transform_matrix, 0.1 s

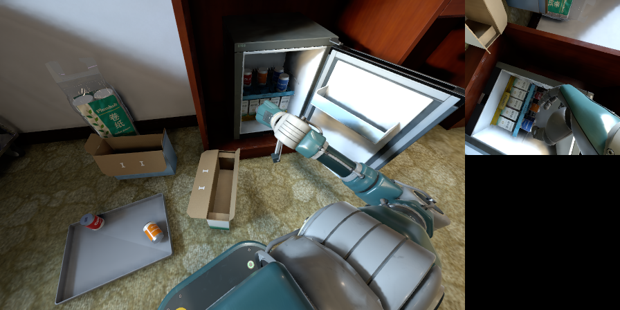R 469 -445 421, 41 -80 -44, 88 47 -2, 43, tips 15 18 124, 24 76 125, 6 76 125, -10 40 66, -22 39 59. Base. Head -32 52. Camera 115 -45 830, 52 -32 -79, -53 -85 0
matrix: -0.223 0.883 0.413 0.469 0.384 0.469 -0.796 -0.445 -0.896 -0.019 -0.443 0.421; gripper: 0.043; thumb: 0.015 0.018 0.124; index: 0.024 0.076 0.125; middle: 0.006 0.076 0.125; ring: -0.010 0.040 0.066; little: -0.022 0.039 0.059
base: 0.000 0.000 0.000
head: -0.559 0.907

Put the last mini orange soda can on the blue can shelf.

matrix: -0.222 0.883 0.413 0.469 0.381 0.468 -0.797 -0.444 -0.897 -0.019 -0.441 0.422; thumb: 0.015 0.018 0.125; little: -0.021 0.039 0.059
base: -0.010 0.029 0.044
head: -0.556 0.906
